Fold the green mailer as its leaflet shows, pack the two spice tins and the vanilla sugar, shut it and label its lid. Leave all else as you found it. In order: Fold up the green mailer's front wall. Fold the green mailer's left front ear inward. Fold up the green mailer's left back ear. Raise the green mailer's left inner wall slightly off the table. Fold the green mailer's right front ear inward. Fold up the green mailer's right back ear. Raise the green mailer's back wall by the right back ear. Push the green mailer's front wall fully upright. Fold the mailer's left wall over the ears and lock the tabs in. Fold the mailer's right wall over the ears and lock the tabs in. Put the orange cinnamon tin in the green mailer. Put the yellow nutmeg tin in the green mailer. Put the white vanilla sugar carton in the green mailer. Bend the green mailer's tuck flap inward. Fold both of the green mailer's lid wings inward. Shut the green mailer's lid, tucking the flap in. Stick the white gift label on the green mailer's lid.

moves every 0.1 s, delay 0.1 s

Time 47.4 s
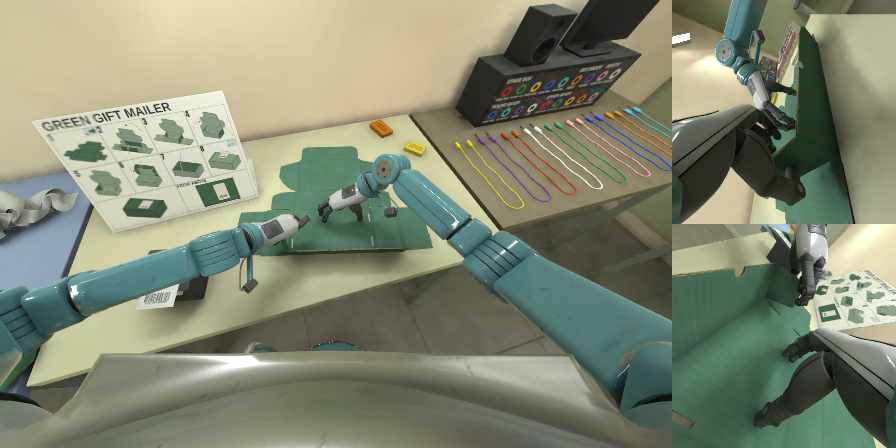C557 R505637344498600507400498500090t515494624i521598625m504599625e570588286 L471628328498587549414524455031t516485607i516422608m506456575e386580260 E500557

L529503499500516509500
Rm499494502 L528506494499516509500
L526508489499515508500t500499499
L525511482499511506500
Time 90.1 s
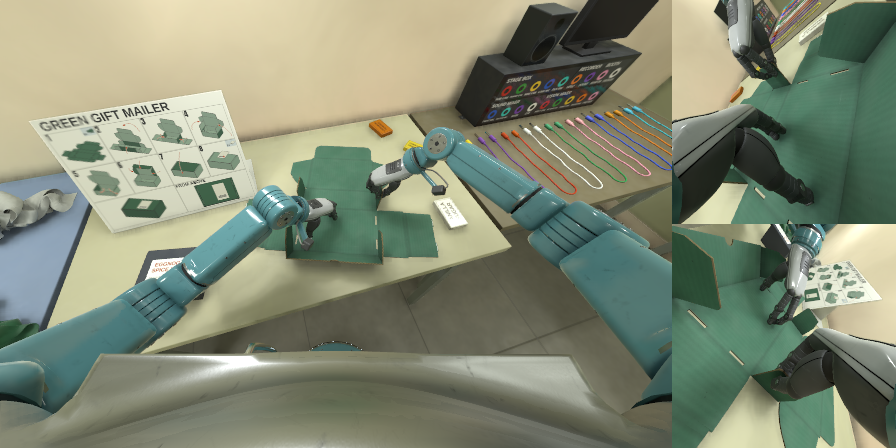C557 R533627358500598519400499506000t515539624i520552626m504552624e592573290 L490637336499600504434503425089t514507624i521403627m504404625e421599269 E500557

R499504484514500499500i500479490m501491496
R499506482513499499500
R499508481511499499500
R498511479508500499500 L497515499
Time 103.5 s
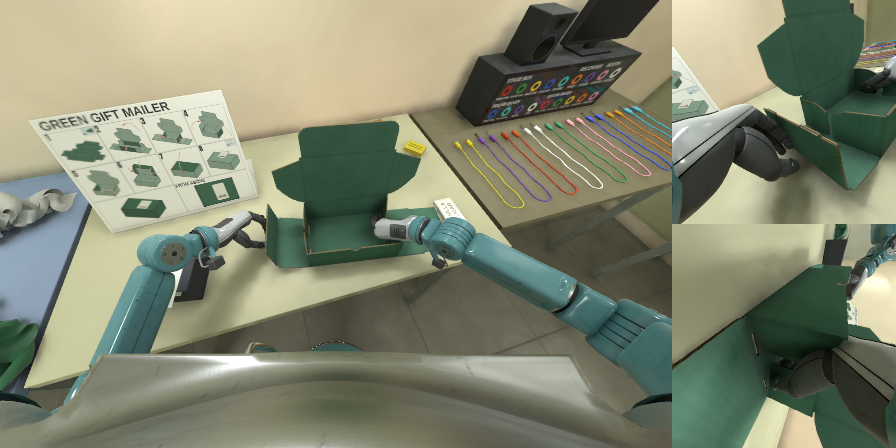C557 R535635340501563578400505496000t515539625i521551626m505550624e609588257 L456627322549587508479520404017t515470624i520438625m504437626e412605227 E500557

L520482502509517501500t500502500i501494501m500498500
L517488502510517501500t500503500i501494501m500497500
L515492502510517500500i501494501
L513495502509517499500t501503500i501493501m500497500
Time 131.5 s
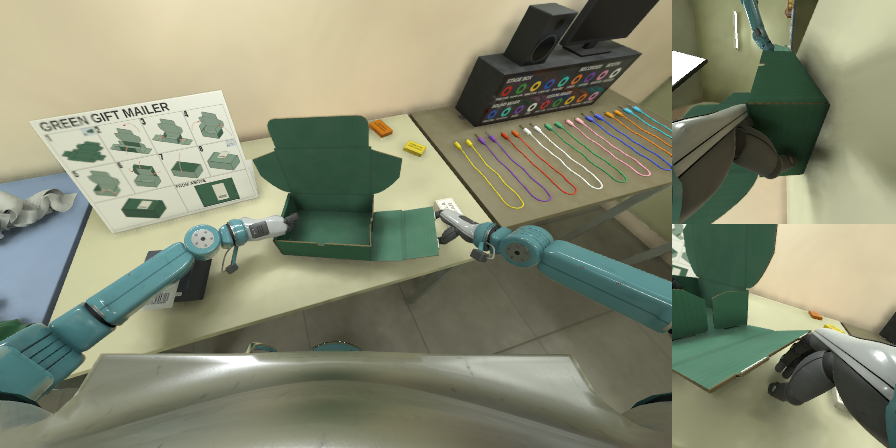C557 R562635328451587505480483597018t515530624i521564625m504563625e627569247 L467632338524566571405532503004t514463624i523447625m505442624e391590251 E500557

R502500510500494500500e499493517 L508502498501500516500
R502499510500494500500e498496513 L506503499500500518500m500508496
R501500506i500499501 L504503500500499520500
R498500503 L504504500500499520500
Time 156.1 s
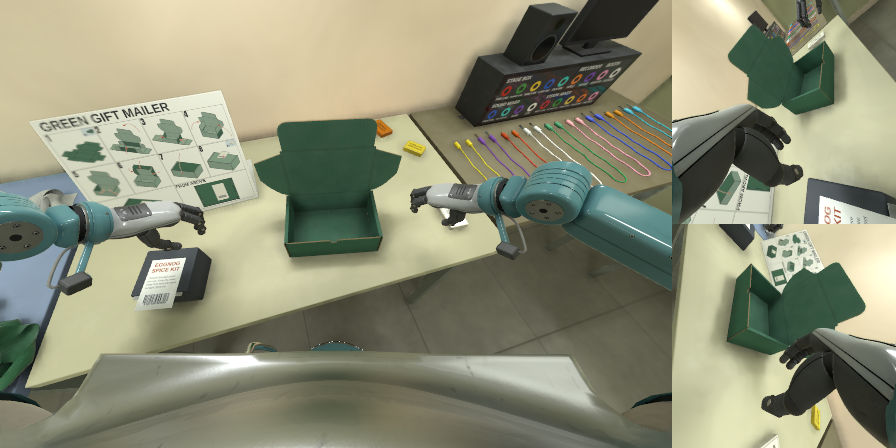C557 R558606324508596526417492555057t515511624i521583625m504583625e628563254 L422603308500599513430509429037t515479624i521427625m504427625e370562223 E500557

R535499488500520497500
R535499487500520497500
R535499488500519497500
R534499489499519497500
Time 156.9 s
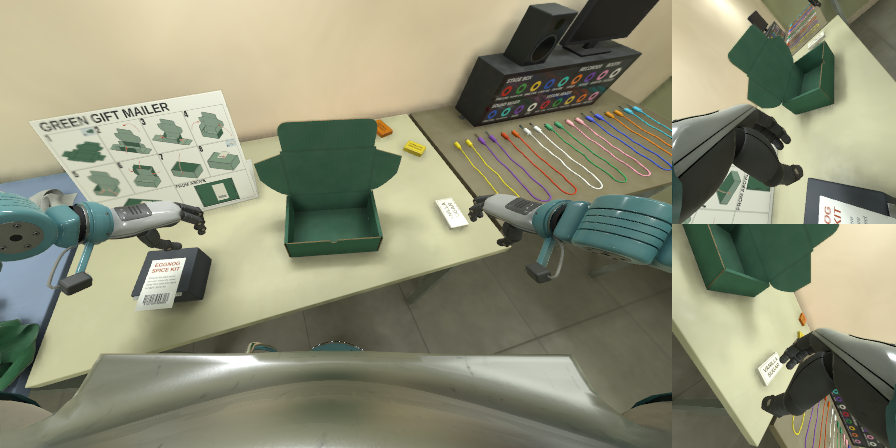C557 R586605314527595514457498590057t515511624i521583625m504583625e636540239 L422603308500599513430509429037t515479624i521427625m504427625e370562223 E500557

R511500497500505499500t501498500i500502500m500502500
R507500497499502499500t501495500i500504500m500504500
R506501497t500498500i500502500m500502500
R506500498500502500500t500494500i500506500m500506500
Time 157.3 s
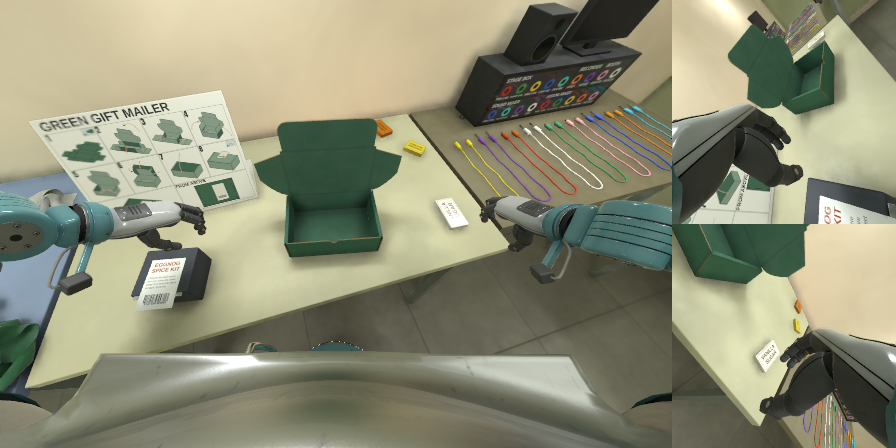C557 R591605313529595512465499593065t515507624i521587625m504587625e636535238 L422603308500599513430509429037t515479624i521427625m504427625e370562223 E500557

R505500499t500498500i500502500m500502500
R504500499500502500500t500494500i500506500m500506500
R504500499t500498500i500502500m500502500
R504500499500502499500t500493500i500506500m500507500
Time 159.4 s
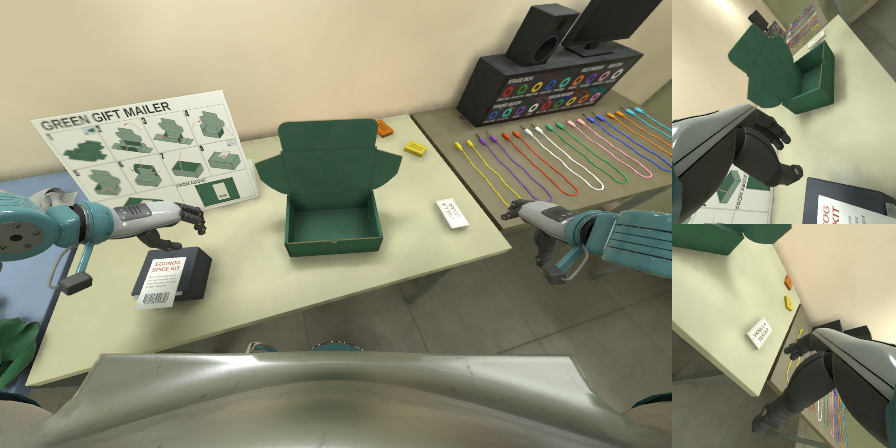C557 R601604309533594507482499598096t515488623i521606624m504606626e636525235 L422603308500599513430509429037t515479624i521427625m504427625e371562223 E500557

B505475544
B506469553
B507465561
B508462568
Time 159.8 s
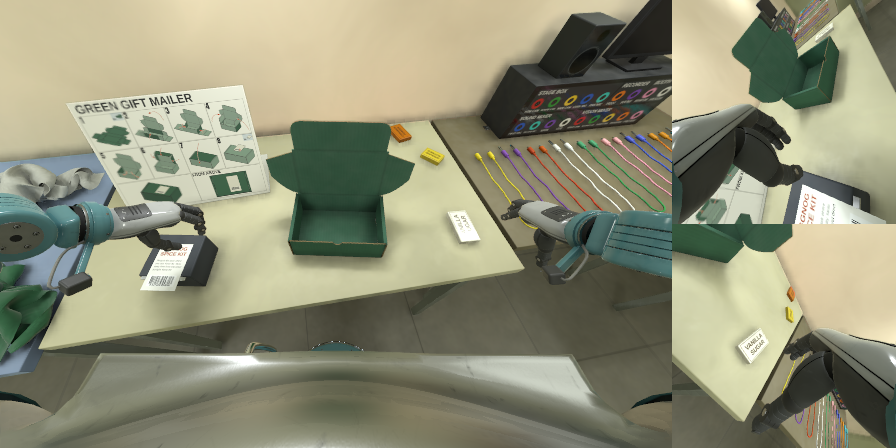C557 R601604309533594506482500598096t515488623i521606624m504606626e636525235 L422603308500599513430509429037t515479624i521427625m504427625e371562223 E500557

B509459573
B510457577
B510456578
B510457577
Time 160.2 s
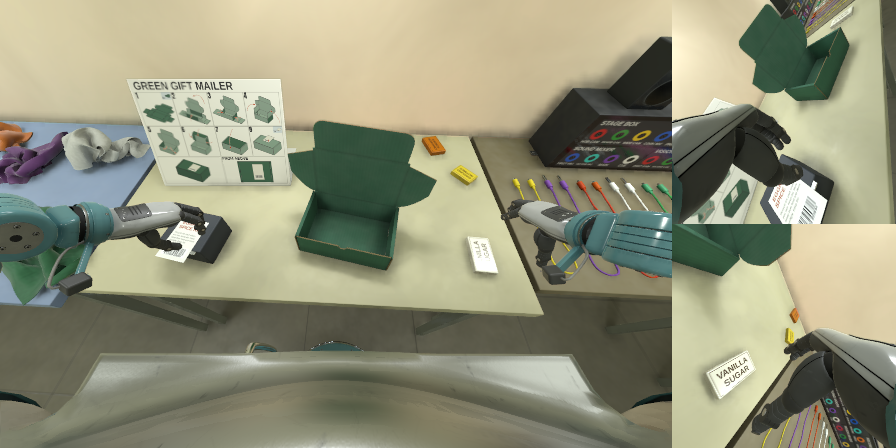C557 R601604309533594506482500598096t515488623i521606624m504606626e636525235 L422603308500599513430509429037t515479624i521427625m504427625e371562223 E500557

B509458575
B509460571
B508463566
B507467559
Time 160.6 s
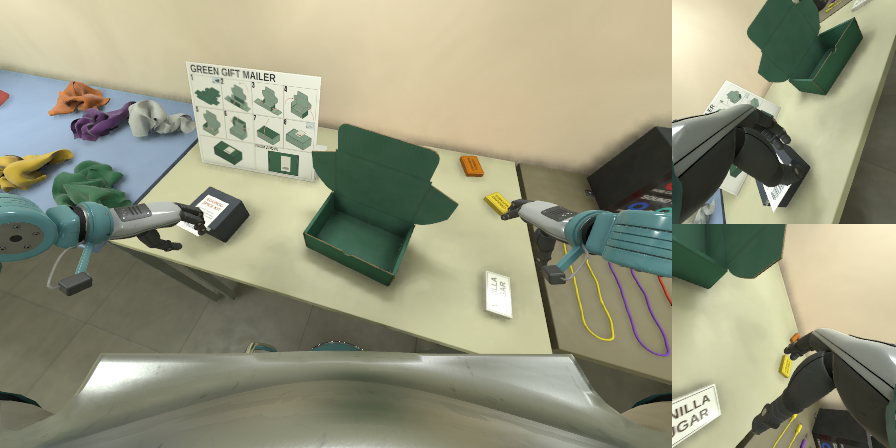C557 R601604309533594506482500598096t515488623i521606624m504606626e636525235 L422603308500599514430509429037t515479624i521427625m504427625e370562223 E500557

B506472550
R499499500 B504477540
B503483530
B502490519
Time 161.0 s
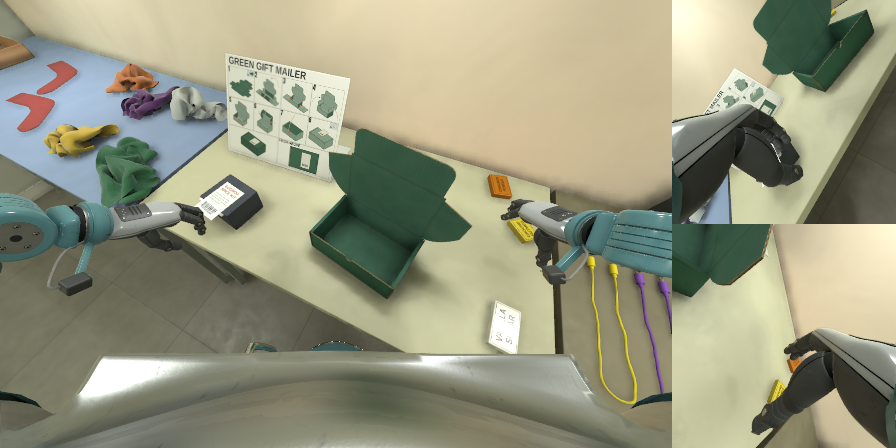C557 R601605309533594506482500598096t515488623i521606624m504606626e636525235 L422603308500599513430509429037t515479624i521427625m504427625e370562222 E500557

B501496508
hold
hold
hold
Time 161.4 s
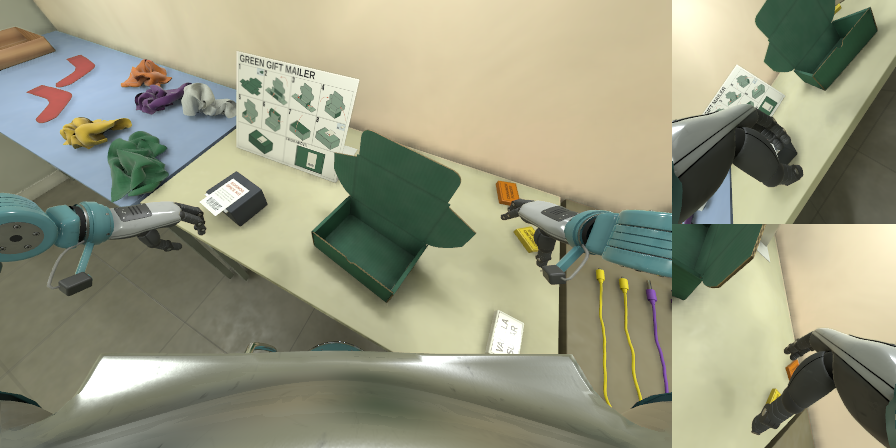C557 R601604309533594506482500598096t515488623i521606624m504606626e636525235 L422603308500599513430509429037t515479624i521427625m504427625e371562223 E500557

hold
hold
R511501518500504500500
R522503535500508500500
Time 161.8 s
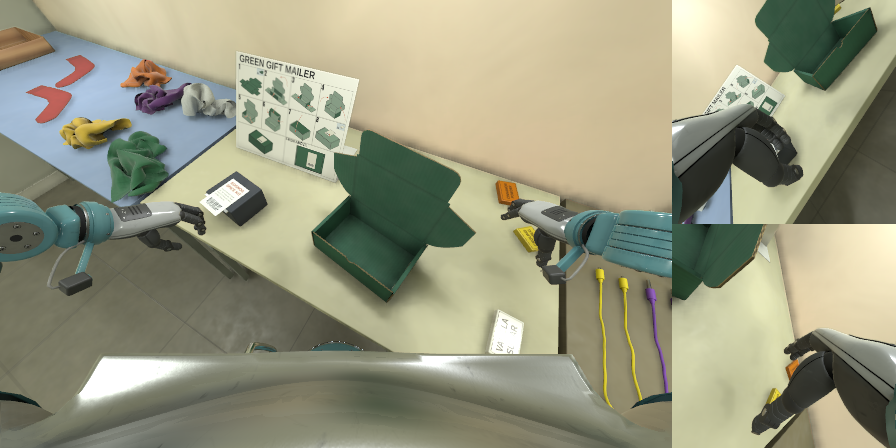C557 R602604309533594506483500598096t515488623i521606624m504606626e636525235 L422603308500599513430509429037t515479624i521427625m504427625e370562223 E500557

R527504544500509500500
R527503544500509500500
R526502544500509500500
R526503544500509499500
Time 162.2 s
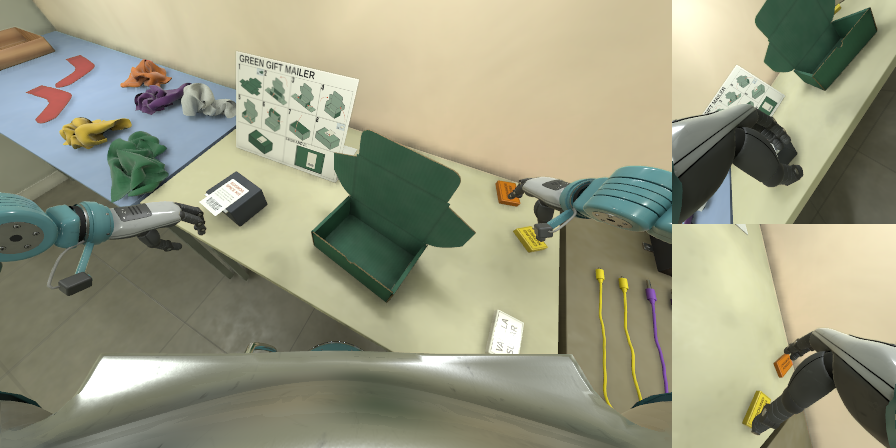C557 R613606327533594501496500600096t515488623i521606624m504606626e636542240 L422603308500599513430509429037t515479624i521427625m504427625e370562223 E500557

R526504544500509499500
R527503544501510499500
R527503544501510499500
R527503544501510499500
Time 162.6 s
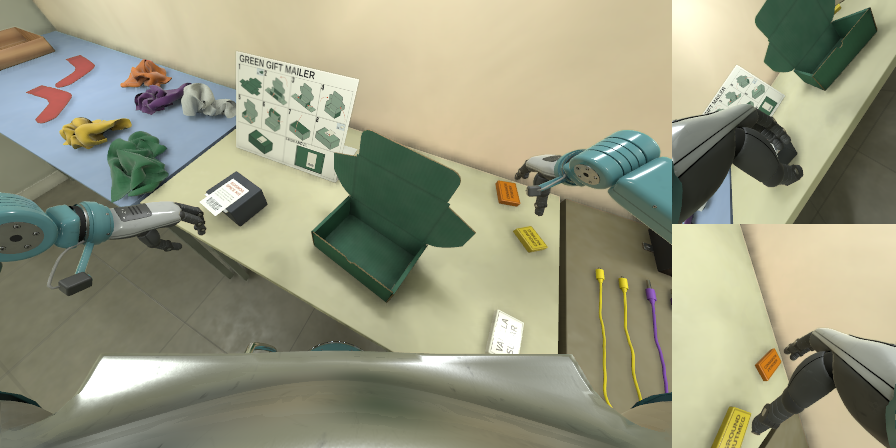C557 R623607345533594496510500600096t515488623i521606624m504606626e630560252 L422603308500599513430509429037t515479624i521427625m504427625e370562223 E500557

R527503544501510499500
R527504543501509499500
R524513538500507499500
R519524530501506498500
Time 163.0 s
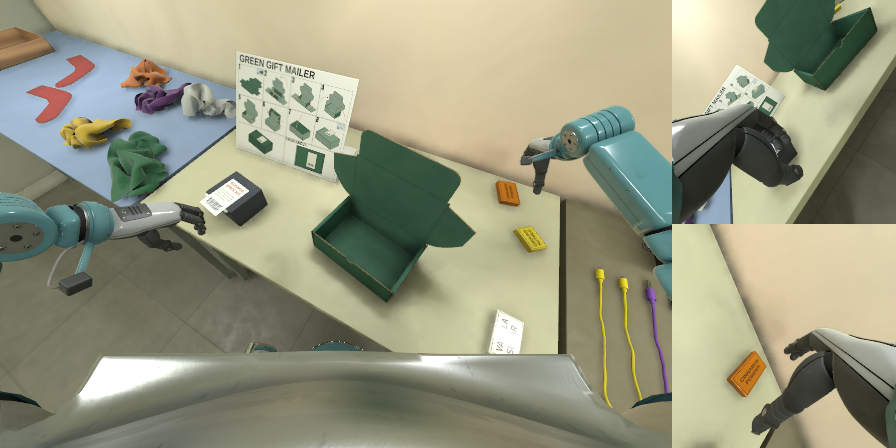C557 R634609362532594492523501597096t515488623i521606624m504606626e619567268 L422603308499599513430509429037t515479624i521427625m504427625e370562223 E500557

R511537517
R505542507
R502529501
R501511500
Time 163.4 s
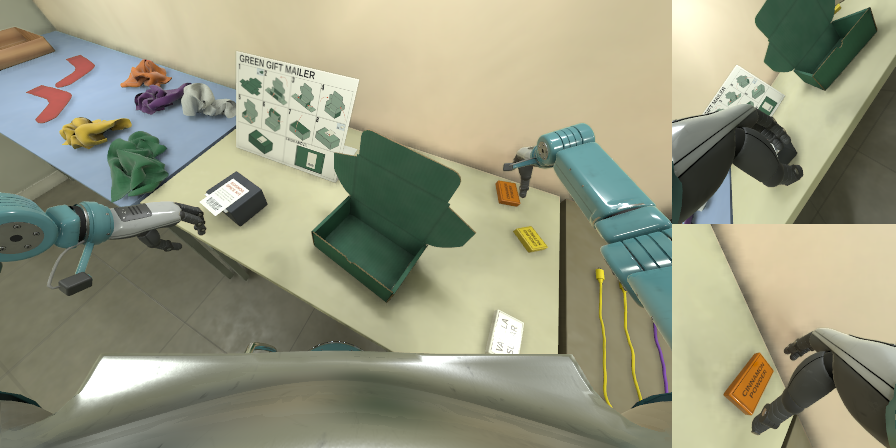C557 R638624369533594491527500596096t515488623i521606624m504606626e610570278 L422603308500599513430509429037t515479624i521427625m504427625e370562223 E500557

hold
R500500500500500500500
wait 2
R502514500500499500500
R503527500500498500500
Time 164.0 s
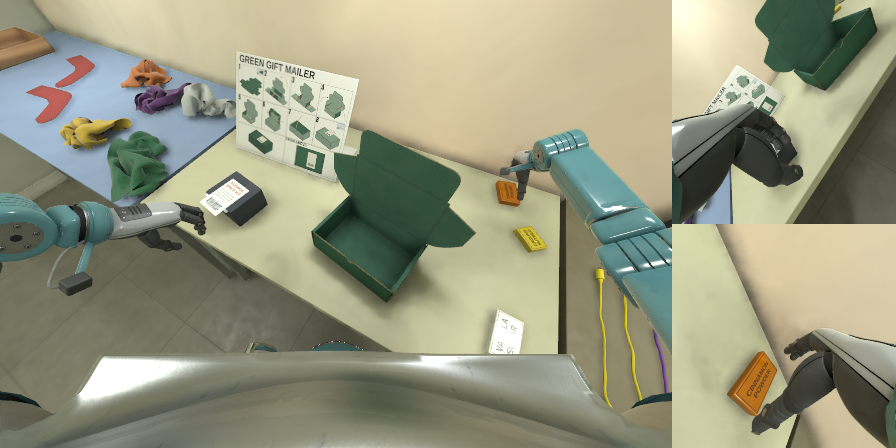C557 R638625369533594491527500596096t515488623i521606624m504606626e609571278 L422603308500599513430509429037t515479624i521427625m504427625e370562223 E500557

R502530500
R501523500
R500513500
hold
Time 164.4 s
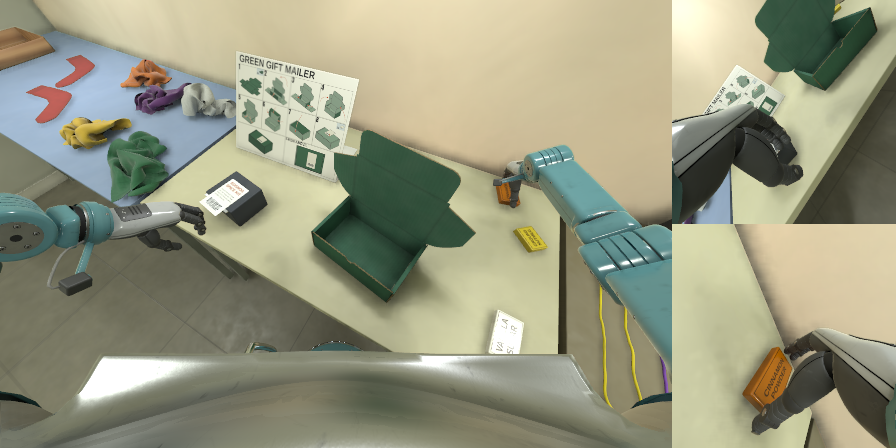C557 R639636369533594491525500597096t515488623i521606624m504606626e605573280 L422603308500599513430509429037t515479624i521427625m504427625e370562223 E500557

hold
Rt500507501i500497501m500497500
Rt500509501i500495501m500495500
Rt500508501
Rt500506500i500494500m500495500
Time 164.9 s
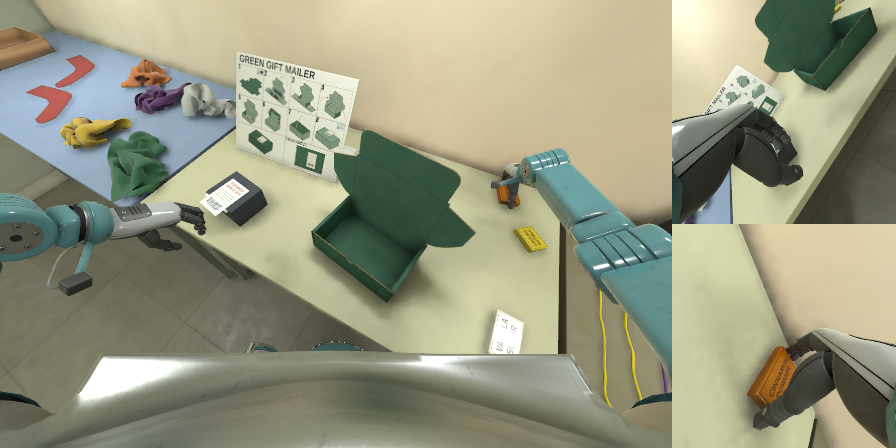C557 R639637369533594491525500597094t515494624i521603625m504604625e605574280 L422603308500599513430509429037t515479624i521427625m504427625e370562223 E500557

Rt500501500i500499500m500495500
Rm500495500
Rt500506501i500496501m501500500
Rt500513501i500492501m500499500
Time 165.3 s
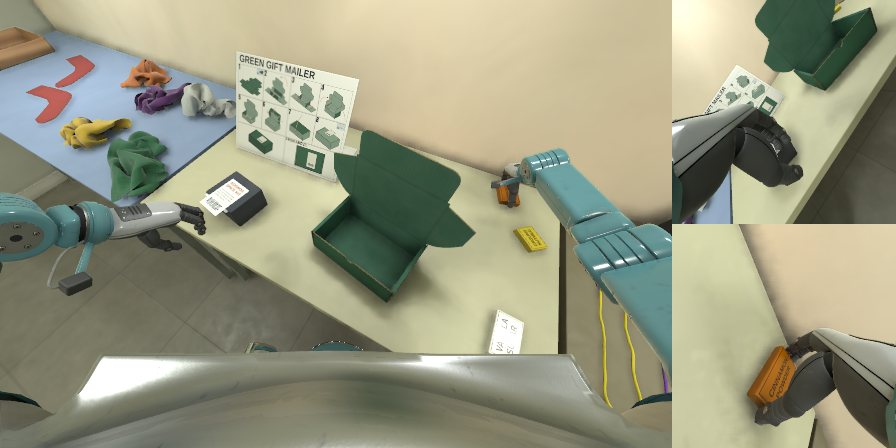C557 R639637369533594491525500597089t515496624i521600625m504599625e605574280 L422603308500599513430509429037t515479624i521427625m504427625e370562223 E500557

Rt500519501i500489501m500497500
Rt500519501i499488502m500495500
Ri499487502m500493500
Rt501518501
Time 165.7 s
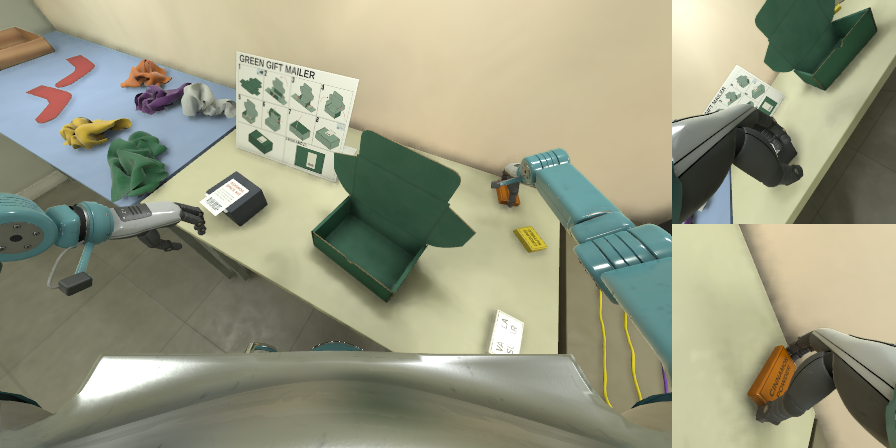C557 R639637369533594491525500597085t515499624i521599625m504600625e605574280 L422603308500599513430509429037t515479624i521427625m504427625e370562223 E500557

hold
hold
R500480500
R500461500e518488491
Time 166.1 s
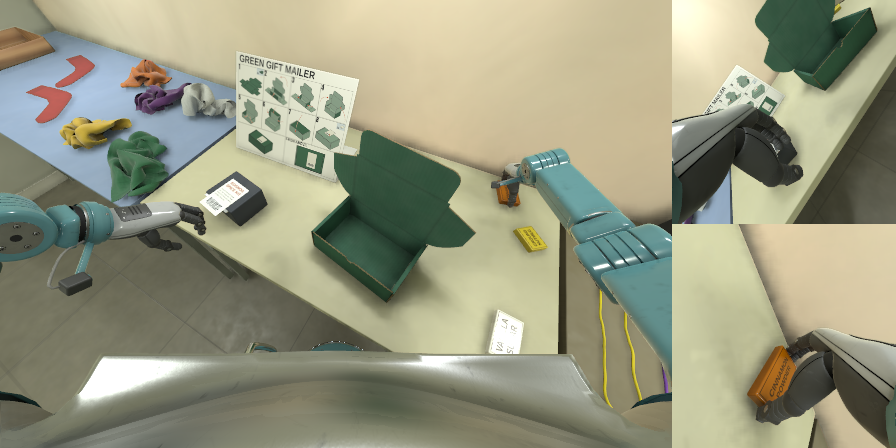C557 R639636369533594491525500597085t515499624i521599625m504599625e605574280 L422603308500599513430509429037t515479624i521427625m504427625e370562223 E500557

R501451499
R500452499
R500451501
R500455501
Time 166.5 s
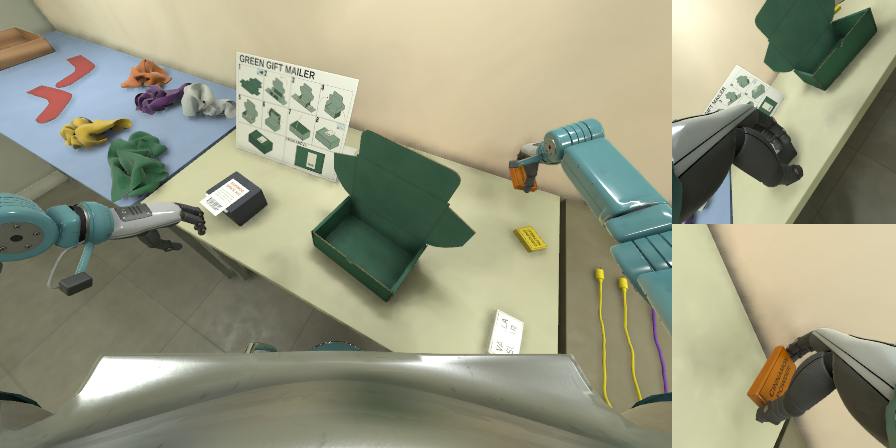C557 R639617369533594492525500597085t515499624i521599625m504599625e612568277 L422603308500599513430509429037t515479624i521427625m504427625e370562223 E500557

R500471500
hold
R500499500
hold
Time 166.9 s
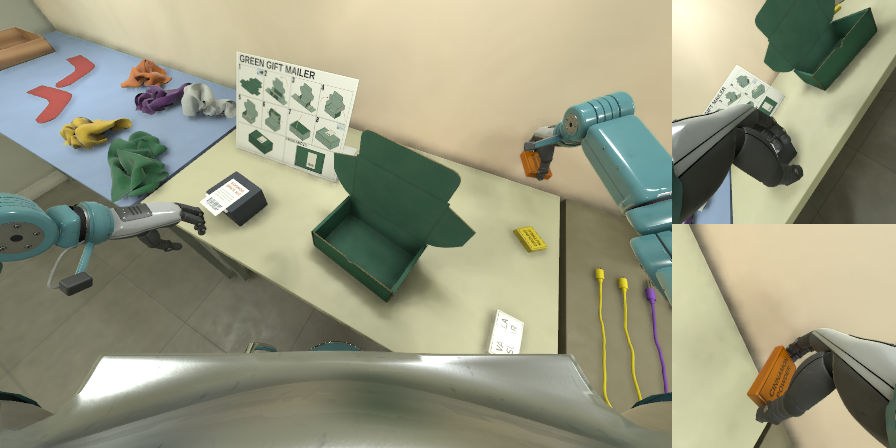C557 R639607369533594492525500597085t515499624i521599625m504599625e614564277 L422603308500599513430509429037t515479624i521427625m504427625e370562223 E500557

hold
B499502496
B497506485
B495512470
B492517455
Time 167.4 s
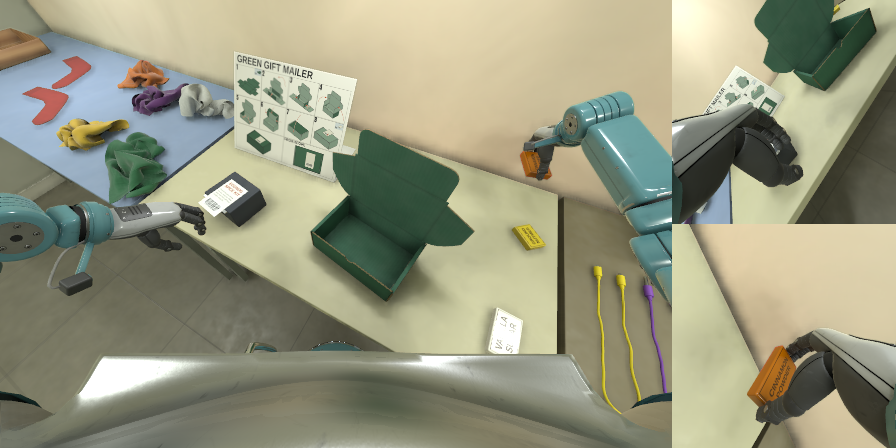C557 R639607369533594491525500597085t515499624i521599625m504599625e614564277 L422603308499599513430509429037t515479624i521427625m504427625e370562223 E500557

B490522443
B488525435
B488527431
B488527431
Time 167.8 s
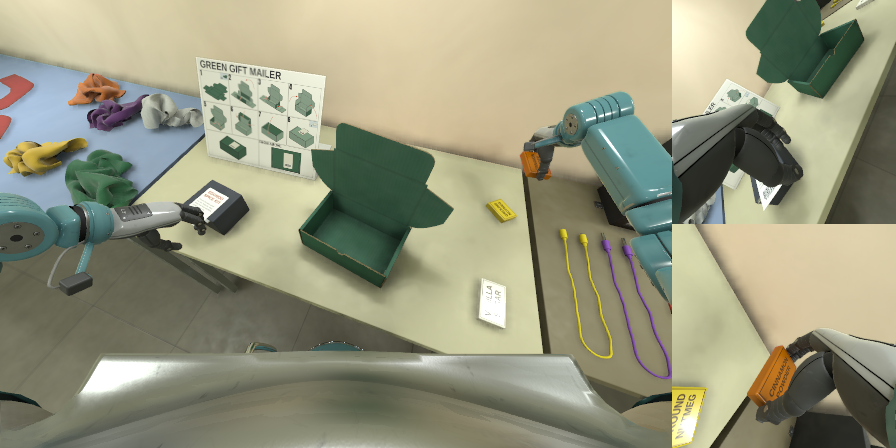C557 R639607369533594491525500597085t515499624i521599625m504599625e614564277 L422603308499599513430509429037t515479624i521427625m504427625e370562223 E500557

B489525434
B490522442
B492518454
B495512468
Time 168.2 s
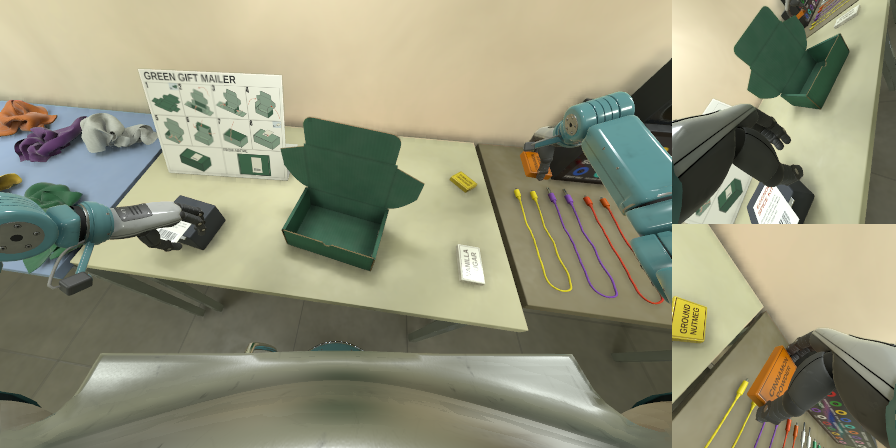C557 R639607369533594492525500597085t515499624i521599625m504599625e614565277 L422603308499599513430509429037t515479624i521427625m504427625e370562223 E500557

B498506483
hold
hold
hold
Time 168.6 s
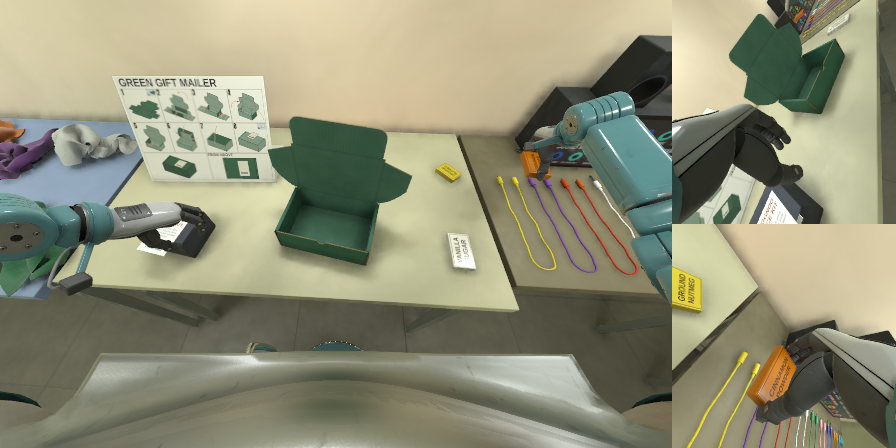C557 R639607369533594492525500597085t515499624i521599625m504599625e614565277 L422603308500599513430509429037t515479624i521427625m504427625e370562223 E500557

hold
hold
R481500488
R461500476
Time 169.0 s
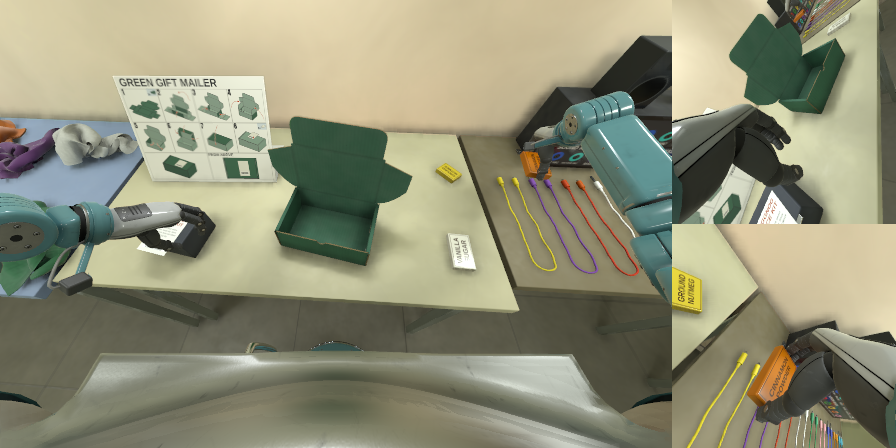C557 R638607368533594491525500597085t515499624i521599625m504599625e614564277 L422603308500599513430509429037t515479624i521427625m504427625e370562223 E500557

R452499469
R452499469
R452500469
R451501469
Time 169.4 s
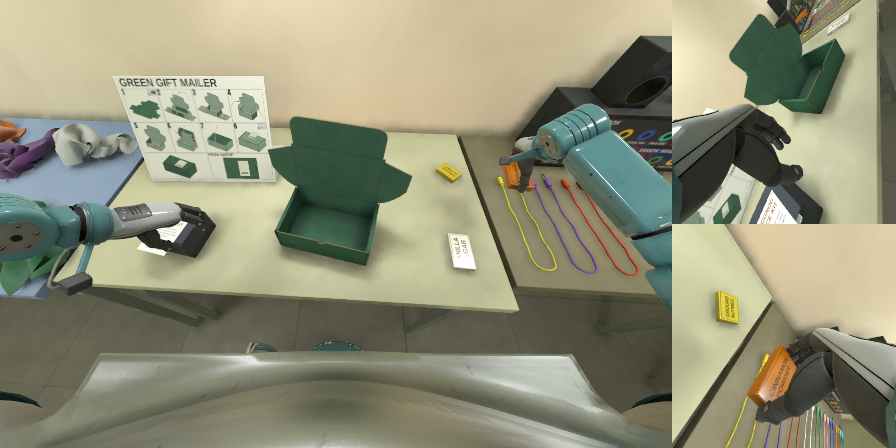C557 R619607356533594492525499597085t515499624i521599625m504599625e619569268 L422603308500599513430509429037t515479624i521427625m504427625e370562223 E500557

R452500469
R451500469
R451500469e494509500
R452500470e491510503
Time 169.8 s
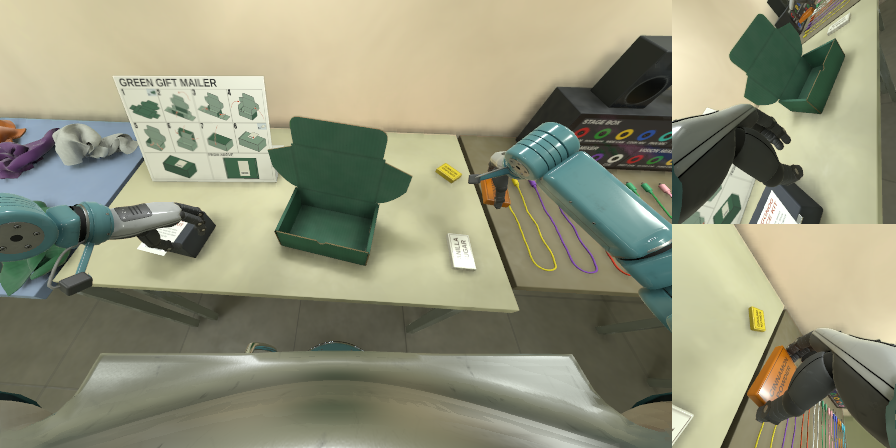C557 R599607343533594492525499597085t515499624i521599625m504599625e618572264 L422603308500599513430509429037t515479624i521427625m504427625e370562223 E500557

R452500470e487513506
R451500469e483516508
R451500469
R452499471e481508517
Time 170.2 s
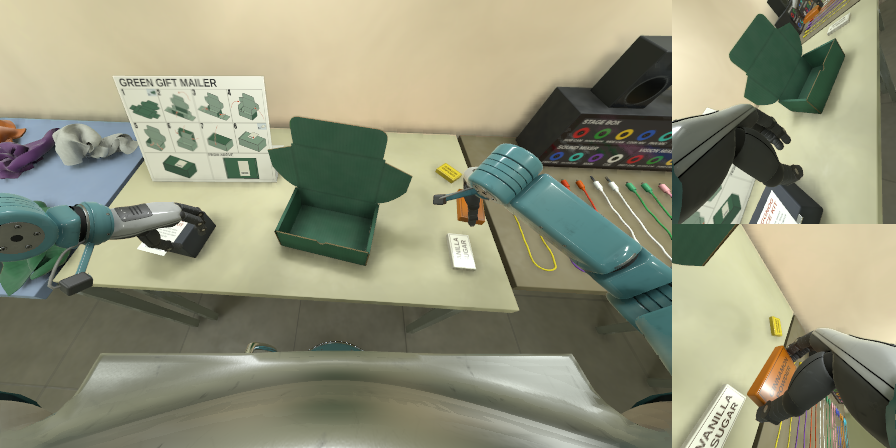C557 R579606331533594492525499597085t515499624i521599625m504599625e614578266 L422603308500599513430509429037t515479624i521427625m504427625e370562223 E500557

R459499476e495480528
R469499482e505457536
R476500484e504452536
R474501482e493453537
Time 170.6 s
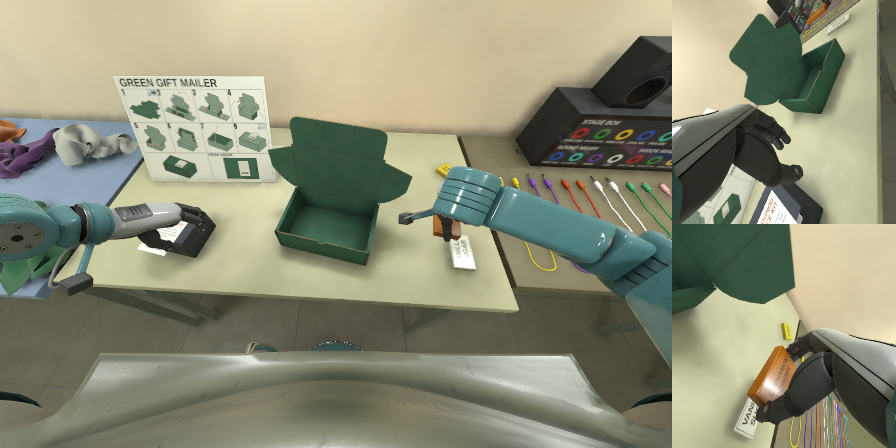C557 R563606321534594492525499597085t515499624i521599625m504599625e610572276 L422603308499599513430509429037t515479624i521427625m504427625e370562223 E500557

R465500478e477450544
R458499474e461450548
R455499471e447456545
R453499471e438467537
